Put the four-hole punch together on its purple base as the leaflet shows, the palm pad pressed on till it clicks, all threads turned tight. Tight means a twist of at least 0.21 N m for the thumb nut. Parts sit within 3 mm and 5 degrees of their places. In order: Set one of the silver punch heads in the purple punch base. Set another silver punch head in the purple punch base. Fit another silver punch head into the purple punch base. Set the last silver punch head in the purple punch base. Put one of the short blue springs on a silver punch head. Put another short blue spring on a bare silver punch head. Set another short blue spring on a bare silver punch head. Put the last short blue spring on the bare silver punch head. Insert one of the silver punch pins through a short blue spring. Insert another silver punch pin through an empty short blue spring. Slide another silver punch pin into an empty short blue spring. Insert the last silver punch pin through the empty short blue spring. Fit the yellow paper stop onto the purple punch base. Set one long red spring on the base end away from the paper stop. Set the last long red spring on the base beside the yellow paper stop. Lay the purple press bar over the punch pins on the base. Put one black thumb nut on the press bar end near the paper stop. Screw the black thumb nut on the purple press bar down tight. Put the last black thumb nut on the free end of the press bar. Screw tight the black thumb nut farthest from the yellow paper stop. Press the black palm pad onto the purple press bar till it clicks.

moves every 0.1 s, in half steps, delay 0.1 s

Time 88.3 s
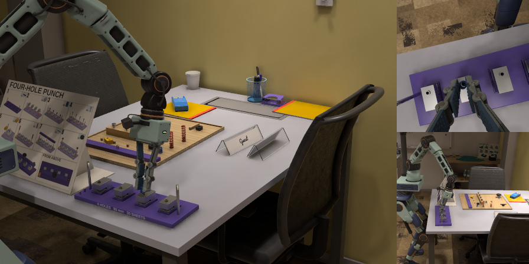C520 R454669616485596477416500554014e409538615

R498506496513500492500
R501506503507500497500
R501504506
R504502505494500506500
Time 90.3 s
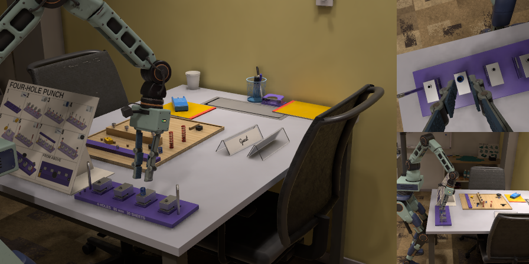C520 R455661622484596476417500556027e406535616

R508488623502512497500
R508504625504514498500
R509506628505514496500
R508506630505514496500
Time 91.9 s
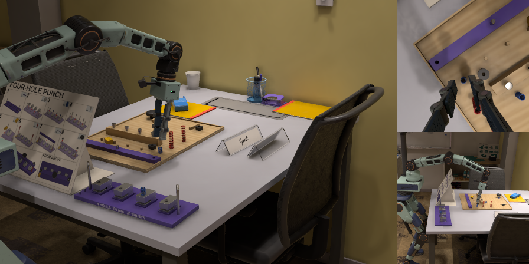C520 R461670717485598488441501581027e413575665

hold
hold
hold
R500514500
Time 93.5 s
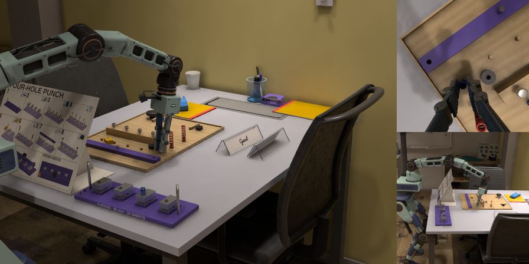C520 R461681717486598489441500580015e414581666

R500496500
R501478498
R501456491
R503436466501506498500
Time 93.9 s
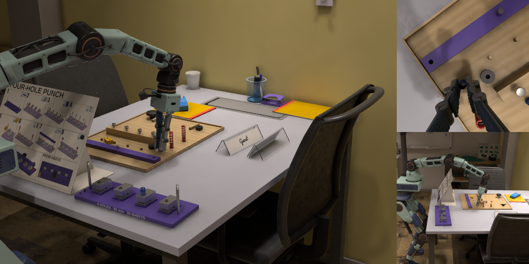C520 R461678717486598489441500580014e413579666

R506428437501512498500
R510442406500516500500
R511468390499520502500e506428422
R512488381499522502500
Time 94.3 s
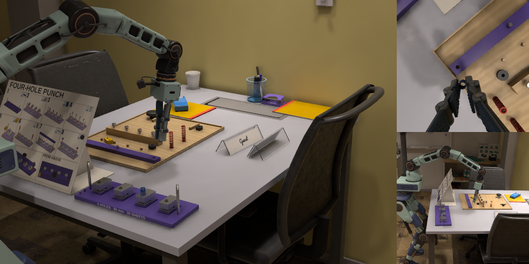C520 R462665701486599491449501586014e413561656

R511494378500520500500
R510498377500520500500
R511498378499522502500
R513498375499522502500
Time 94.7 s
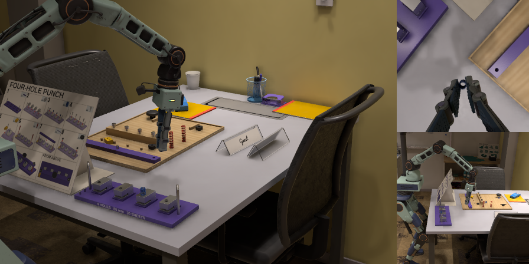C520 R465664674485599494463500593014e413549639

R511498378499520502500
R511498375500522500500
R511498378500522500500
R512498376499522502500
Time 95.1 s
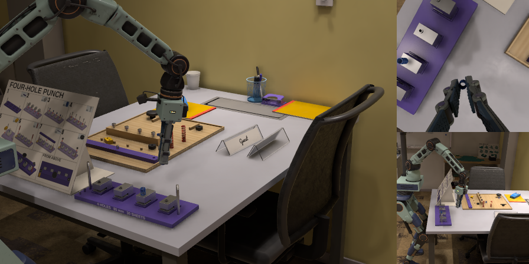C520 R467663647484599497479500598014e413543625

R512500376499520502500
R511500378499520502500
R510500380499520502500
R509508393499518502500e505512446
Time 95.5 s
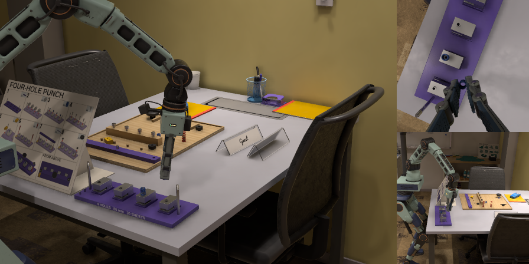C520 R470663620483598499495500600014e412542613

R507520413499516502500
R506526451
R504526486498502499500
R500518500
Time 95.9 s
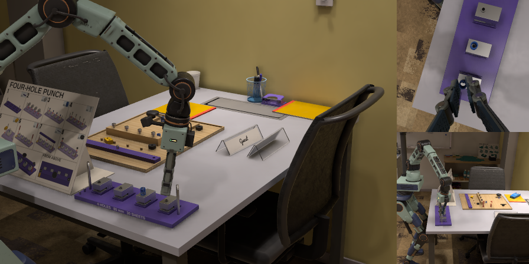C520 R471667605481598501504500600014e414545603

hold
R500500500
hold
R500502500501500498500
R498504499507500493500
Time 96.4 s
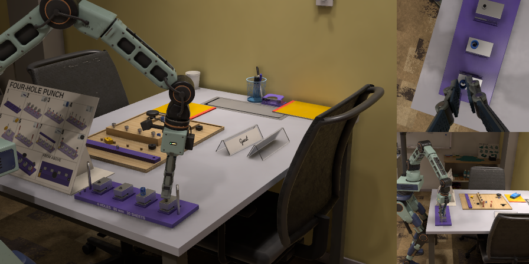C520 R471669605482598500504500600014e415546604

R498504496514500490500
R496506495516500491500
R498508499513500492500
R501506503
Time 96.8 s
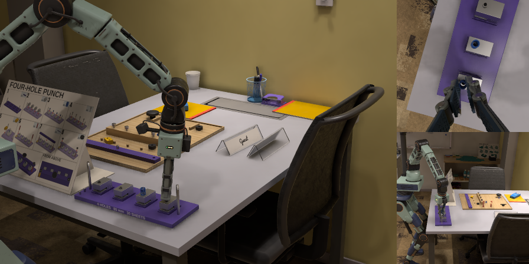C520 R471670605488599508504492600014e412544599

R504504505
R504504505494500506500
R504502505487500508500
R504502505484500509500
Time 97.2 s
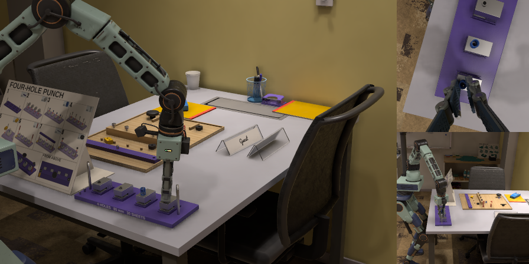C520 R471671605488599509504491600014e413545598

R502502504488500507500
R502502501493500503500
hold
hold
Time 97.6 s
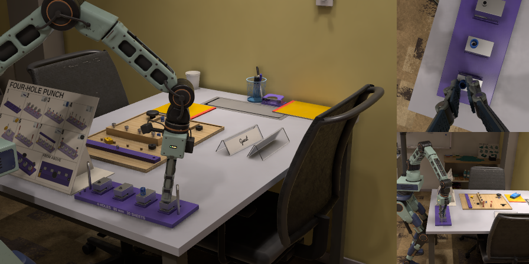C520 R471671606482598500504501600014e416547604

R500500500500500500510
hold
hold
hold
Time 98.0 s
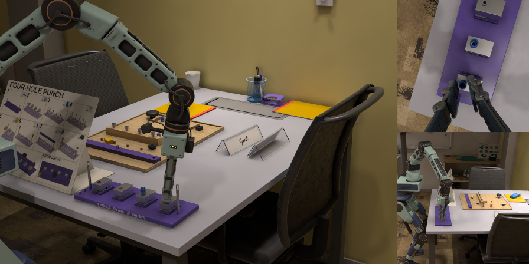C520 R471671606483598500504501600024e415547604

R500498500
R500476500
R498452506501502498500
R497436534504510498500
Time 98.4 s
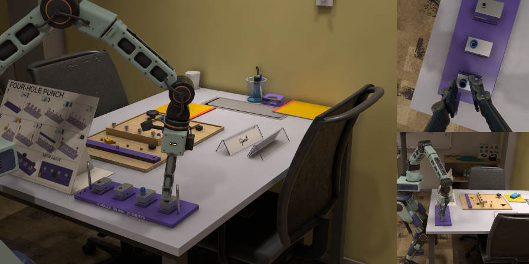C520 R471668606483598500504501600024e415546605

R495440569507518497500
R493466601507526497500
R492492622509532497500
R490504630511536498500
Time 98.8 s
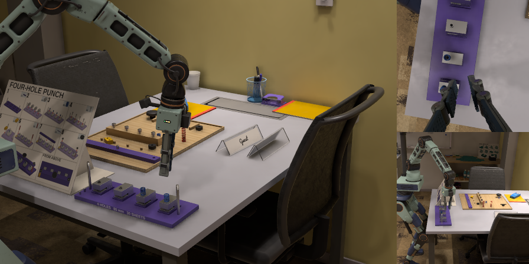C520 R470658623486599507520496598024e409539609

R491506633511536498500
R490506635513536499500
R490504635513536499500e497498534
R489504632514534500500e498502535
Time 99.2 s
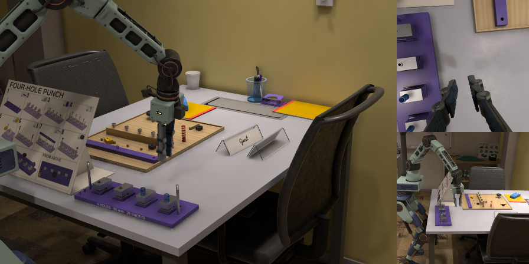C520 R468659652491598518546488588024e408537619

R491504633514534500500e498504542
R492506631516534501500
R491506633515534503500
R490506630517534504500
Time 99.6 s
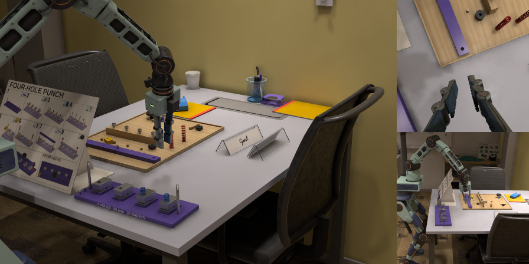C520 R466661681496596529567481572024e408538628

R490504635517536504500
R490504630516534505500
R492504631517532507500
R492504631517532507500
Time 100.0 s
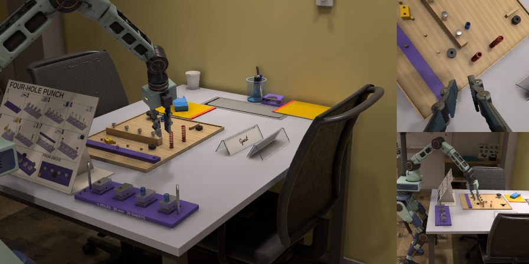C520 R464662710501592540584477550024e407542641

R490504630519532508500
R489506632519532508500
R493506630519532508500
R494504633519532510500
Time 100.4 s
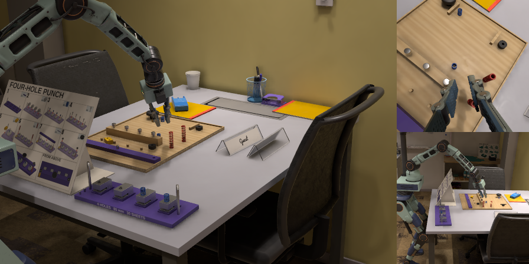C520 R462663739506586550594478525024e406549654

R493504630519530510500
R492504631521530512500
R492506631521530512500
R492506631521530512500
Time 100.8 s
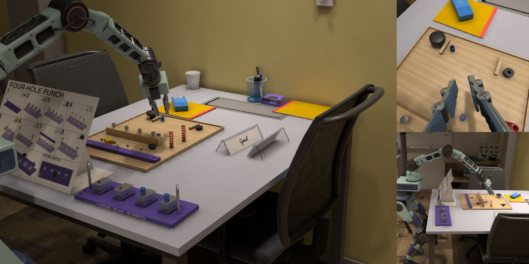C520 R459664768511579560599486500024e403560668

R493506627521528512500
R493516615520524513500
R498528594517520511500
R501534553511512505500
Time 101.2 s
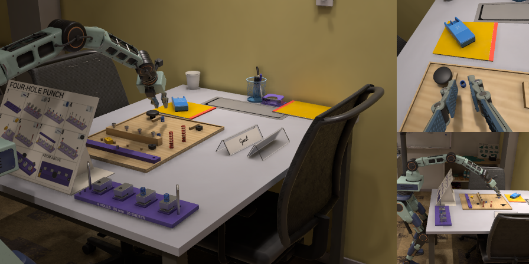C520 R457667794515572567598498480024e398578683

R502532518
R507518500
R504508498
hold
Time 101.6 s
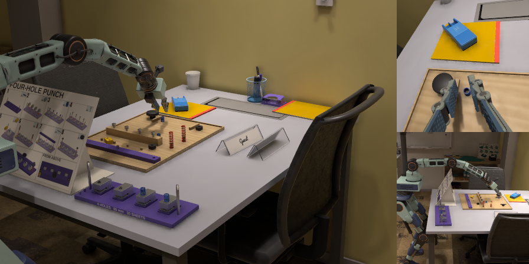C520 R457672799517570569597500476024e396589686

hold
R503514499500500500497
R503526499
R501534498
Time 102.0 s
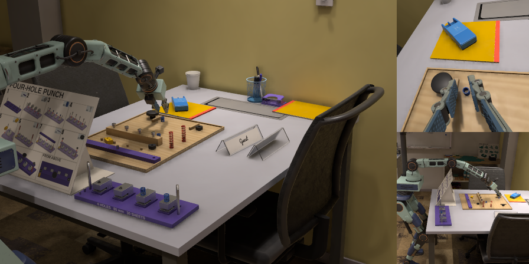C520 R457674799517570569597500476022e397590686

R502530501
R500524500
R500514500
R500506500
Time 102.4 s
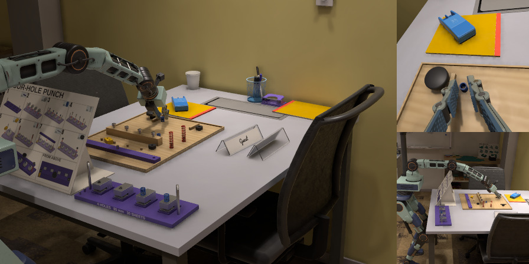C520 R458680799517570569597500477021e397596686

hold
hold
hold
R500500500501500498486
hold
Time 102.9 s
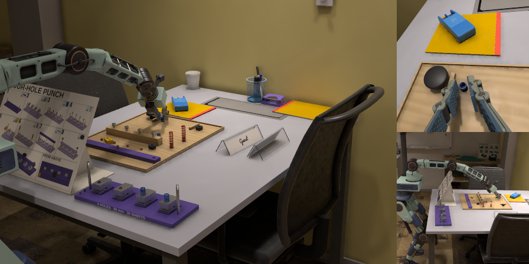C520 R458680799517570569597500477021e397597686

hold
hold
hold
hold
R498486499
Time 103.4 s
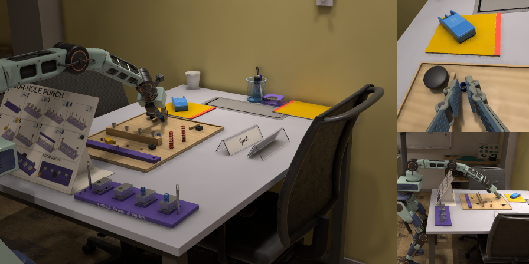C520 R458680799517570570597499477014e397596686

R499464497
R498442477
R496428445499500502500
R491436412
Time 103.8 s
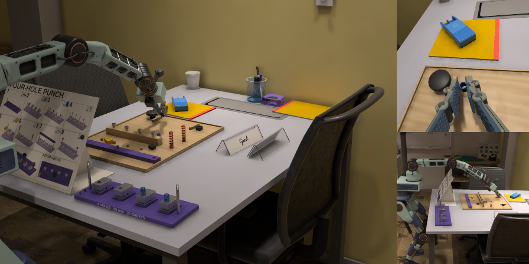C520 R457673797518569570597499476014e398587684

R487460389
R485484375
R484494372
R484498372
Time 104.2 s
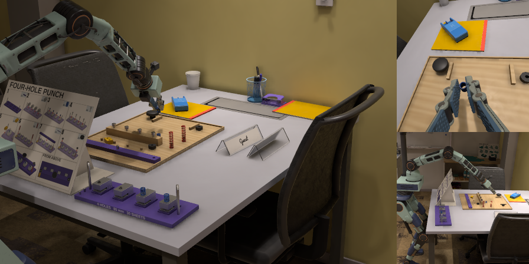C520 R455663774518569570597499476014e408562664

R485500370
R485500370
R484502372
R487502371502498501500
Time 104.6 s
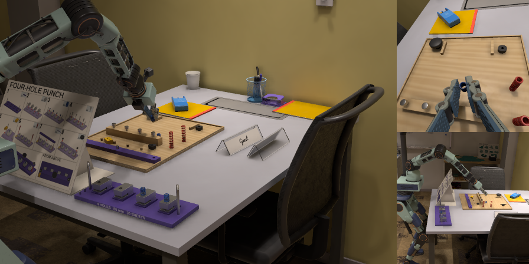C520 R451663746518570569597499476014e420557634

R486502369
R485500370
R486502373499498502500
R487502371
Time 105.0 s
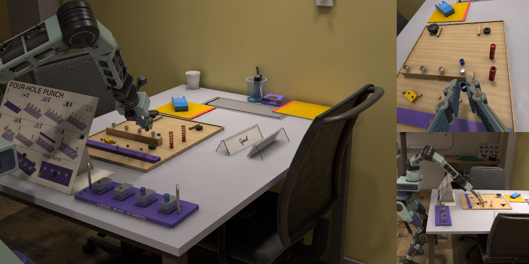C520 R448662718518569570597499477014e422558603

R488502370
R488500370
R487502371
R485502370
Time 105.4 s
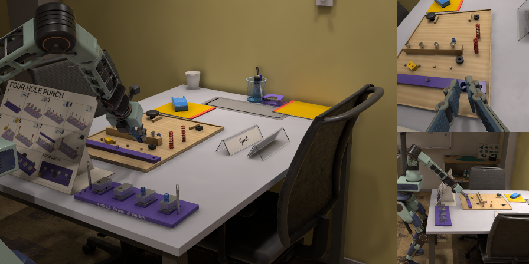C520 R445662690517569570597499477014e413555579

R486502369
R486502369e420488421
R486502369
R486502369
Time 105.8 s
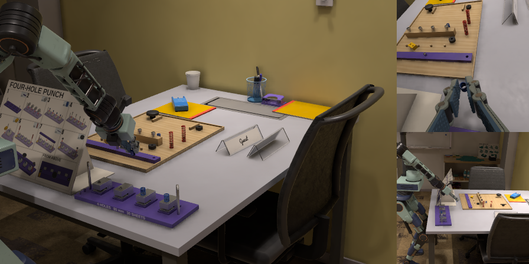C520 R441662663517569570597499477014e397552560

R486502369
R488506377
R489516387499498502500
R493524421
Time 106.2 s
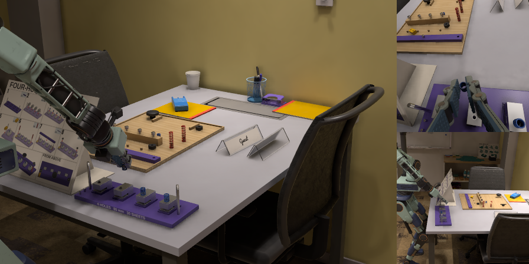C520 R438662635517569570597499477014e379550548

R497532462
R499528490
R503516499
hold
